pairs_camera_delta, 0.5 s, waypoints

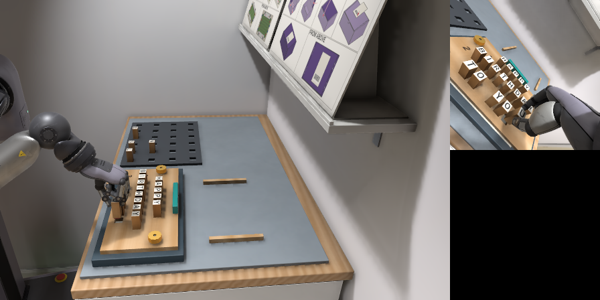R -234 111 766, -3 88 47, 99 -2 11, 5, tips 12 27 104, 13 51 105, 6 38 53, -8 35 47. Base. Camera 552, 3 -88 -47

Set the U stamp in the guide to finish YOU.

position x=+2 y=+11 z=+6 grip=-5 thumb thumb_x=+1 thumb_y=+13 thumb_z=-5 index index_x=+2 index_y=-14 index_z=-5 middle middle_x=+0 middle_y=+0 middle_z=+0 ring ring_x=+0 ring_y=+0 ring_z=+0 | base forward=+0 left=+0 turn_left=+0.0
